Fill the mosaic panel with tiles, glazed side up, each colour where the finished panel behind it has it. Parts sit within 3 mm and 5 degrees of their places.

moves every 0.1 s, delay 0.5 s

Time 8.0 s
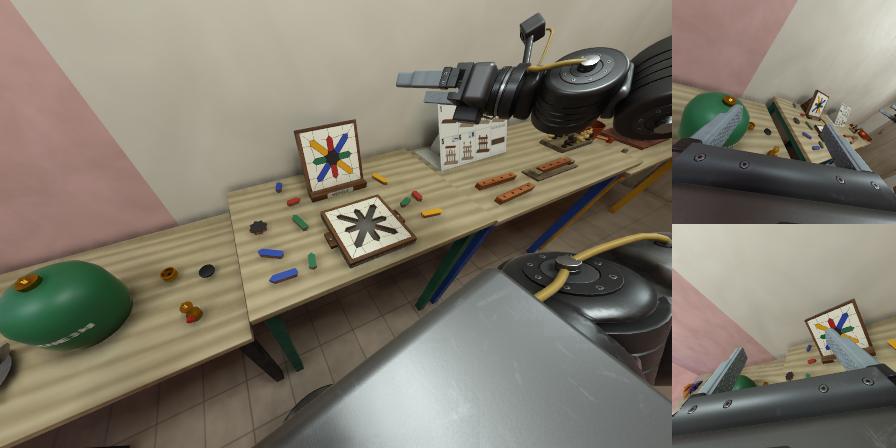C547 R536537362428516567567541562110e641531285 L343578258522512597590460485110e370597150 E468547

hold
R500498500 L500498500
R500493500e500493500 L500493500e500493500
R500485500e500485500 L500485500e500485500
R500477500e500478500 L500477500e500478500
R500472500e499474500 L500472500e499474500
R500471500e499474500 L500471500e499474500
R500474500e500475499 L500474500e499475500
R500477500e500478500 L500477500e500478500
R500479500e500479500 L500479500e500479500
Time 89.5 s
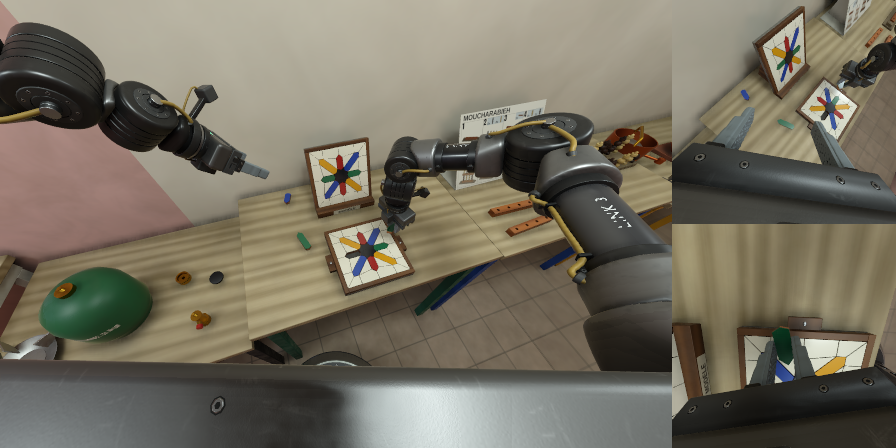C554 R544657353515598509552500414022e579559325 L453588351545577546572500431080e366525294 E501553

R474515485500508501500e472509497
R486513491500506501500e481505498
R496509497500504500500e491504499
Re497500499
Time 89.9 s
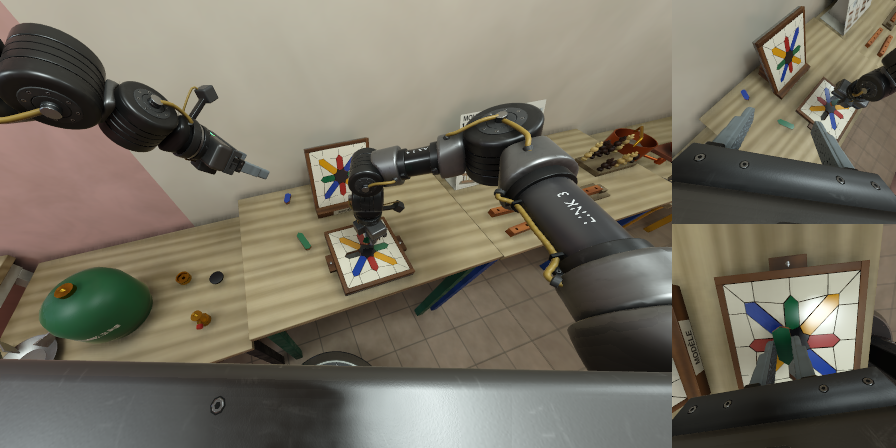C554 R526658343516598507541500409022e565558326 L453588351545577546572500431080e367526294 E501553

hold
hold
R500500499
R500501500
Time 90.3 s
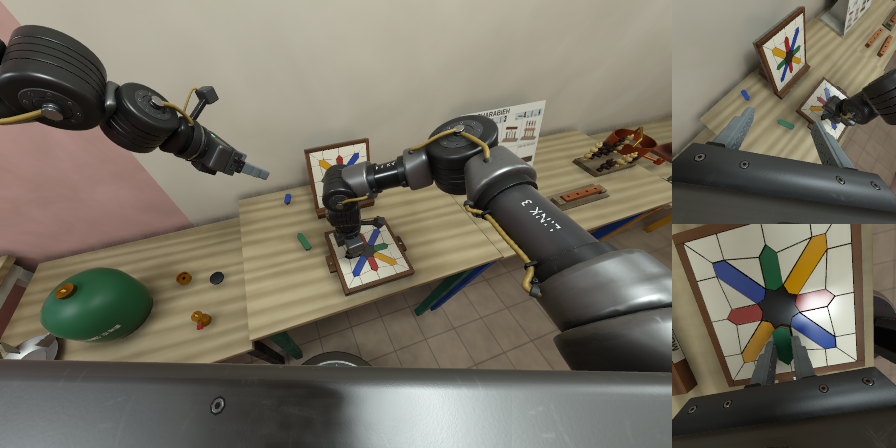C554 R514664336517598505531500405022e552563325 L453589351545577546572500431080e367526294 E501553

R501503500500500501500
R502505501
R502505500
R501504500
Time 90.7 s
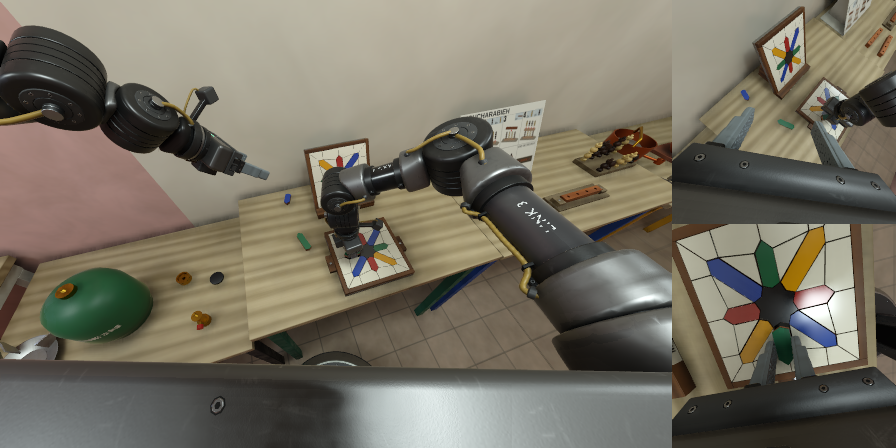C554 R514665337517598505530500405022e552563325 L453589351545577546572500431080e366526294 E501553

R501504500
R500504500
R500504500
R500503500500500500510
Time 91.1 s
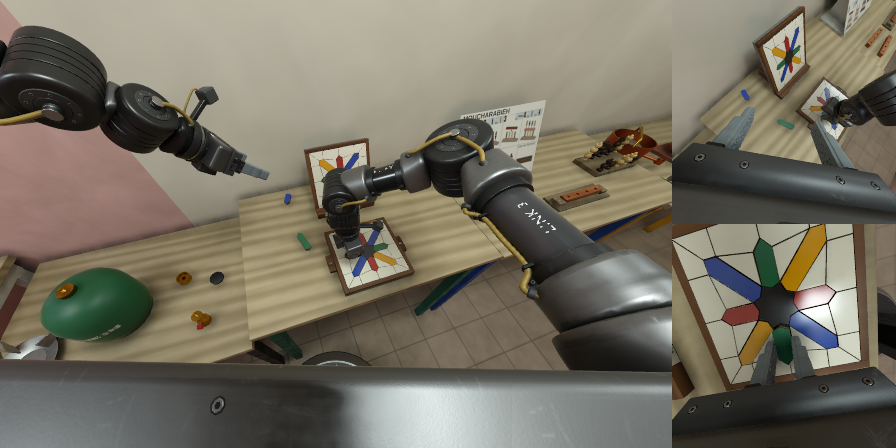C554 R514666337516599505530500405022e552564325 L453589351545577546572500431080e366526294 E501553

R500502500
hold
hold
hold
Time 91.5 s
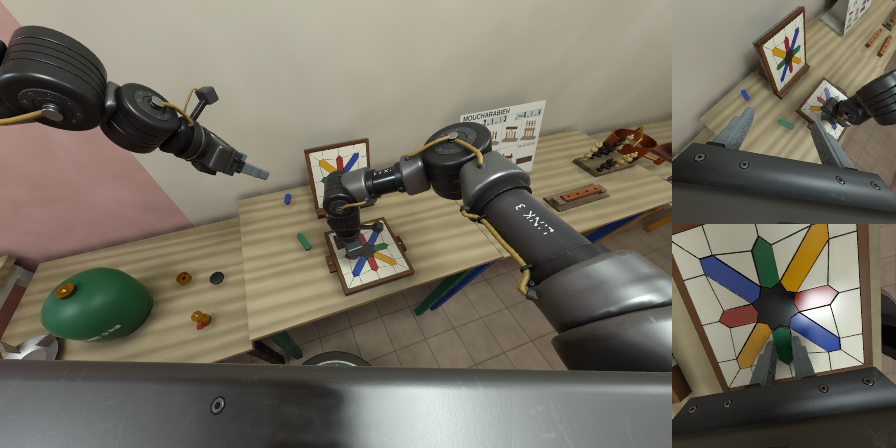C554 R514668337516599505530500405022e552565325 L453589351545577546572500431080e366526294 E501553

hold
R502495500
R505488500501498499500
R515478504502493497500
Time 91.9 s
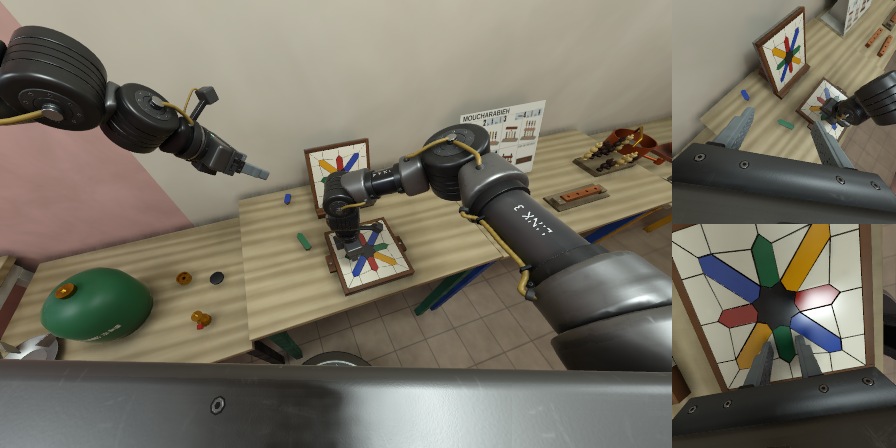C554 R514668337516599505530500405032e552566324 L453589351545577546572500431080e366526294 E501553

R526472507503487494540
R538471510503483492540
R545474511504481492540
R550477513504481492540e529471501
R552479514505481492528
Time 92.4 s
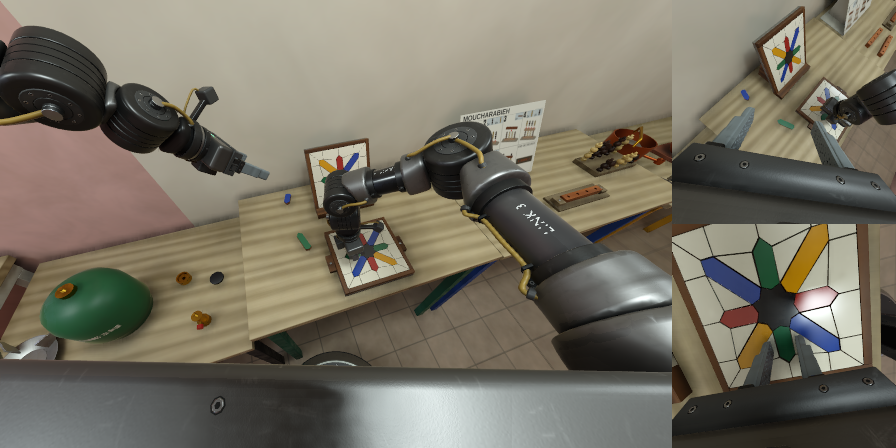C554 R515667337517598505530500405032e553564325 L453589351545577546572500431080e366526294 E501553

R552481513506481492500
R552483513506481493500
R553485513506481493500
R554486514507481494500
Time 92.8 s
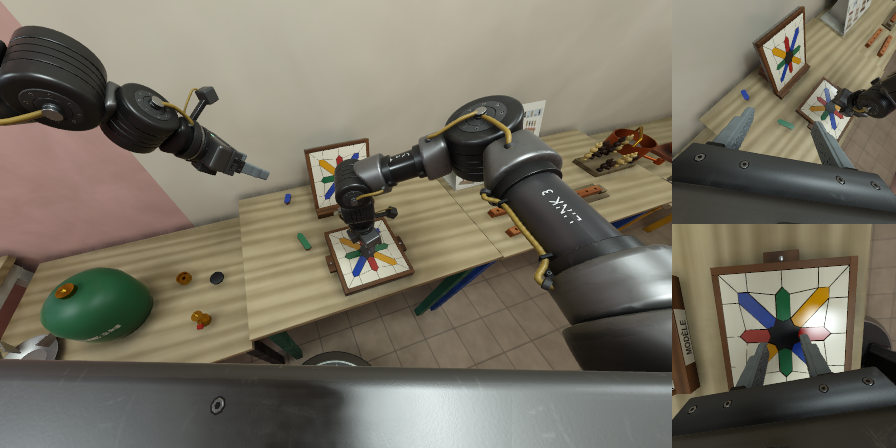C554 R530655341524596515552501415059e563552326 L453589351545577546572499431080e367526294 E501553

R553487514507481495500
R554487514508481495500e566499481
R553489513508481495500e576511473
R553490513509481496500e584519463
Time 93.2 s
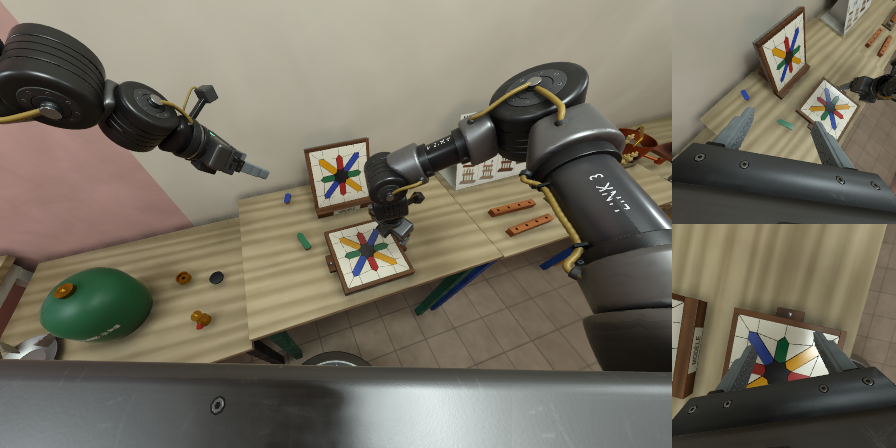C554 R547648345527592527570501428080e574545325 L453588351545577546572500431080e366526294 E501553

R550491513509481496500e583522454
R544492511509482497500e574517449
R532494508508484497500
R520495506507486498500
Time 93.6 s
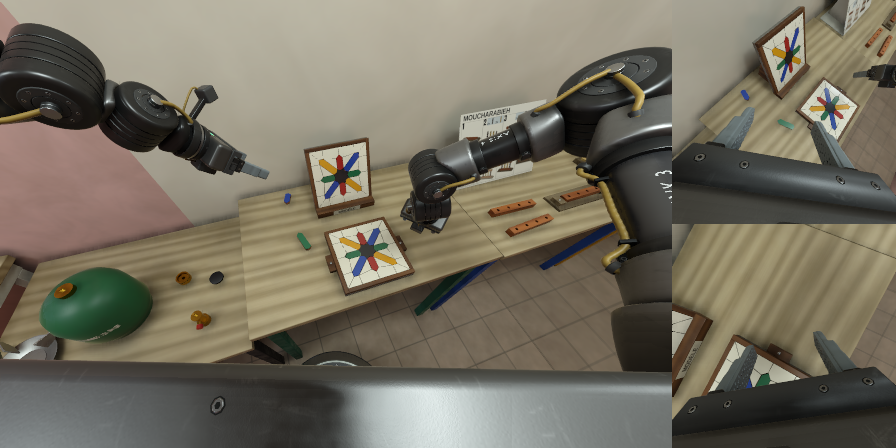C554 R568643350525587542586500448080e595541320 L453589351545577546572499431080e366526294 E501553

R508497503504491499500
hold
hold
hold
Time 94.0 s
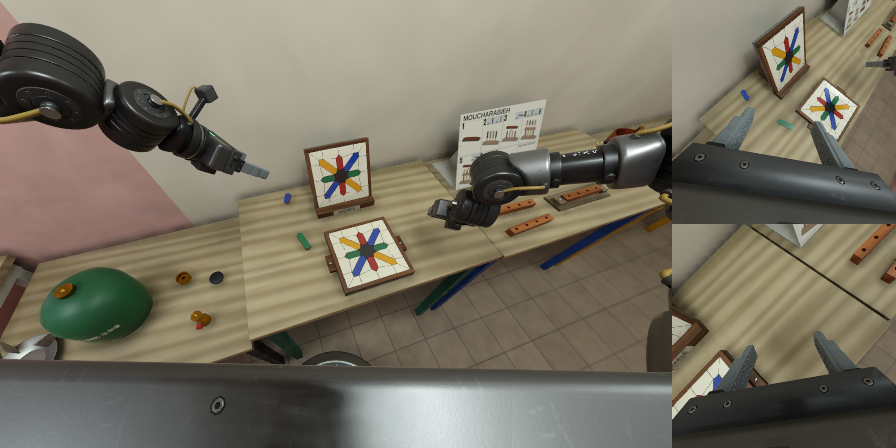C554 R586640355517581557596500471080e625548304 L453588351545577546572500431080e366526294 E501553

hold
hold
hold
hold
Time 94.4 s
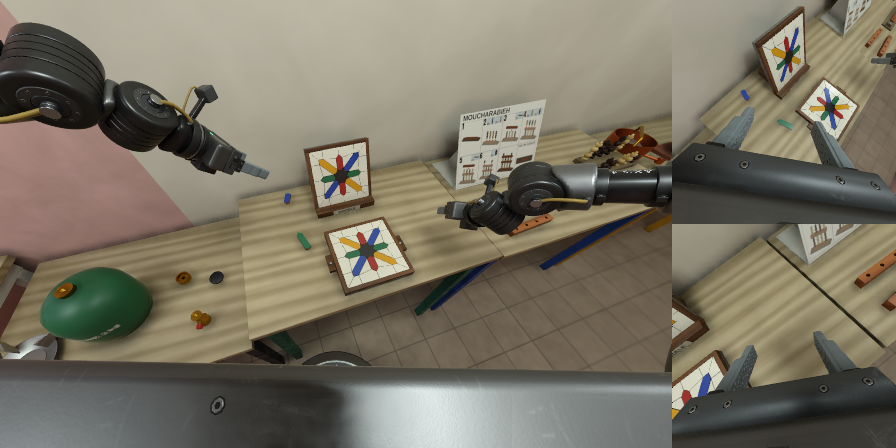C554 R592638357511577563599500483080e636550294 L453588351545577546572500431080e366526294 E501553

hold
hold
hold
hold
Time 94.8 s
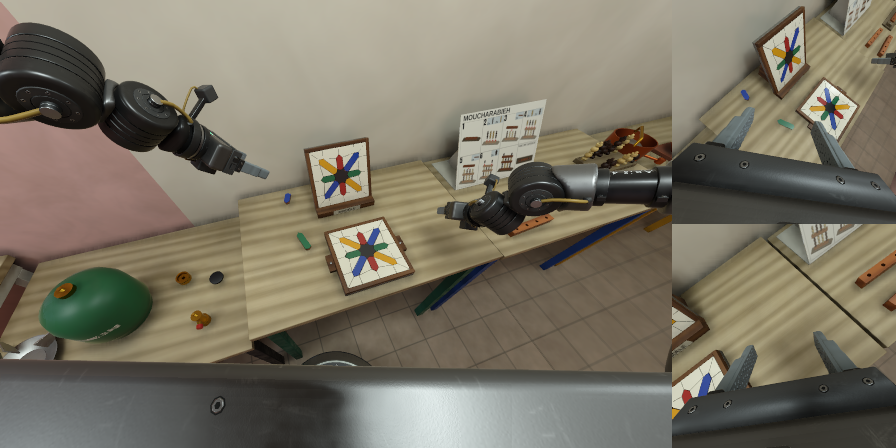C554 R592638356511577563599500483080e636550294 L453588351545577546572500431080e366526294 E501553

hold
hold
hold
hold
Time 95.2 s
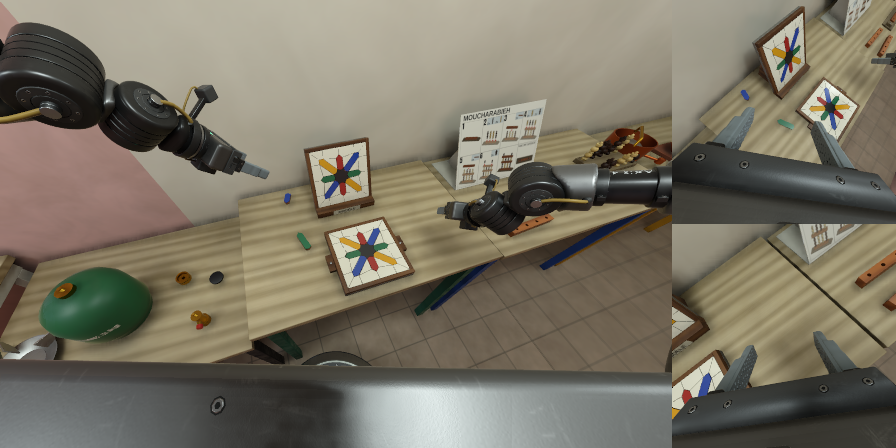C554 R592638356511577563599500483080e636550294 L453588351545577546572500431080e366526294 E501553

done
